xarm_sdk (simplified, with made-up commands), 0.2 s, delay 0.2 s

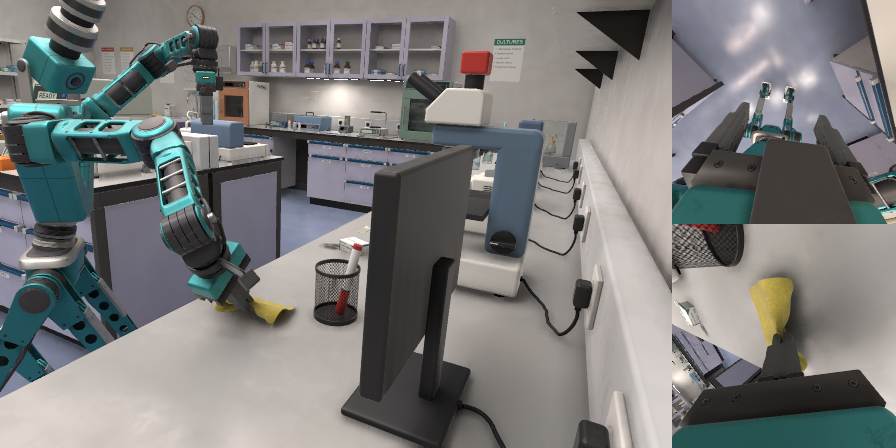R 444 -571 27, 43 43 -80, -56 -56 -61, 2. L 410 -12 316, 0 0 -100, 0 -100 0, 94. Camera 363 -1320 388, 31 91 -27, 95 -30 5
right.set_servo_cartesian([443.8, -570.9, 27.2, -142.7, 0.1, -44.9])
right.set_gripper_position(17)
left.set_servo_cartesian([409.9, -11.8, 316.4, 179.9, 0.0, 0.1])
left.set_gripper_position(850)

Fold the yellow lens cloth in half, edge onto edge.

right.set_servo_cartesian([427.4, -586.0, 19.3, -139.8, 0.0, -44.9])
right.set_gripper_position(0)
left.set_servo_cartesian([409.9, -11.4, 316.3, 179.9, 0.0, 0.1])
